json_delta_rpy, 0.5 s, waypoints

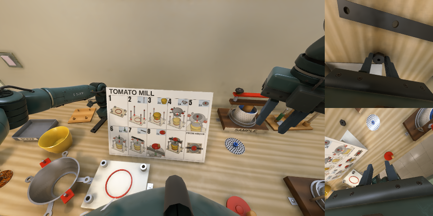R 332 -234 317, 0 0 -100, -50 -87 0, 35. L 559 303 19, -4 -16 -99, 97 -22 0, 33. Base. Head 5 42. Camera 113 7 546, 74 6 -67, 9 -100 0

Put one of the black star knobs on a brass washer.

{"right": {"position": {"x": 0.0, "y": 0.1, "z": -0.2}, "grip": 0.49}, "left": {"position": {"x": 0.8, "y": 3.1, "z": 20.0}, "rotation": {"roll": -0.4, "pitch": 0.0, "yaw": 0.1}, "grip": 0.28}, "base": {"forward": -0.1, "left": -0.1, "turn_left": 0.0}, "head": {"pan": -0.2, "tilt": 0.0}}
